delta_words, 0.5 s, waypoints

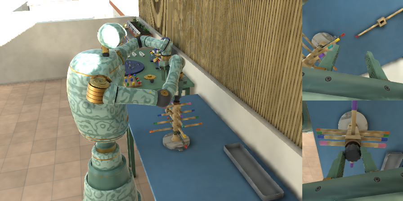R 130 735 1558, 0 100 -1, 87 1 49, 35. L 78 702 1789, -1 100 0, 52 0 86, 58. Base. Camera 1058, -1 44 90, 100 3 0

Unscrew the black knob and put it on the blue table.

R left 4 up 10 near 12 tipaway 1 cw 6 tipright 1 close 34 L left 2 up 1 near 4 tipaway 0 B501501499
